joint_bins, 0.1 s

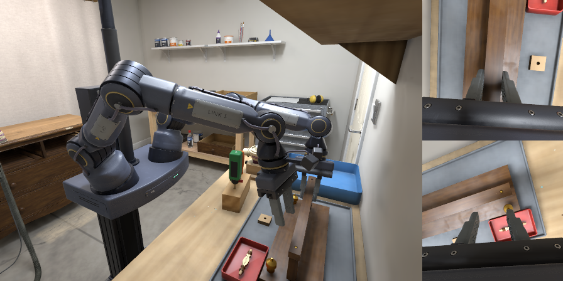R joints -3 52 17 63 -43 60 -136, 660 -122 190, 27 0 -96, -24 -97 -7, 44. L joints -7 76 -5 23 4 81 95, 697 82 133, 0 -32 -95, -100 0 0, 25. Torso joints 581. Base. Camera 722 -597 542, -46 82 -33, 88 48 -1

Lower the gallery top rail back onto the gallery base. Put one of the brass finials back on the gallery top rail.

128 128 128 128 128 128 128 103 128 129 128 129 128 126 127 24 128 128 128 128
